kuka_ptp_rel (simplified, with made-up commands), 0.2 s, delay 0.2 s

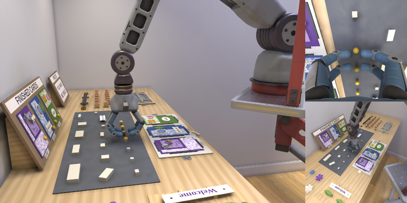R joints -39 51 106 0 24 -3, 661 338 17, -1 -1 -100, 74 67 -1, 21, tips 18 -19 130, 18 18 131, -18 18 131, -18 -18 131. Torso joints 484. Base. Camera 142 1018 351, 50 -83 -24, -86 -52 0

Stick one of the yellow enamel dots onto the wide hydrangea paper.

PTP_REL {A1 -0.06, A2 0.23, A3 -0.02, A4 0.00, A5 -0.21, A6 0.06}
GRIP(21.0)
